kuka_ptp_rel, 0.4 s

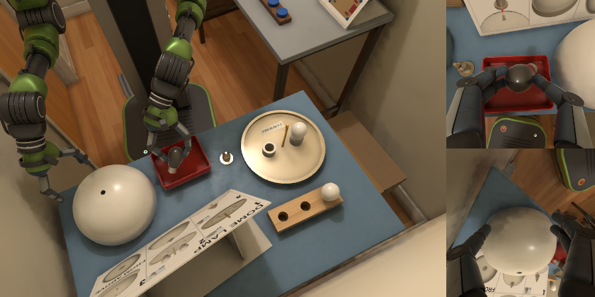R joints 0 -5 107 -11 -61 -143, 520 -213 82, 13 20 -97, -86 51 -1, 99, tips 0 -59 146, 12 58 147, -12 58 147. L joints -20 -13 107 27 -48 92, 507 74 77, 62 10 -78, 12 -99 -3, 39, tips 0 28 145, 12 -27 146, -12 -28 146. Torso joints 659. Base. Camera 933 168 868, -46 5 -89, 20 98 -5

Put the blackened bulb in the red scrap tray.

R: GRIP(99.1)
L: PTP_REL {A1 -0.53, A2 -0.64, A3 -2.48, A4 1.00, A5 3.00, A6 -1.44}
L: GRIP(24.2)
L: SET_thumb({thumb_x 0.0, thumb_y 7.5, thumb_z 1.8})
L: SET_index({index_x 0.0, index_y -5.8, index_z 2.0})
L: SET_middle({middle_x 0.0, middle_y -5.7, middle_z 1.1})
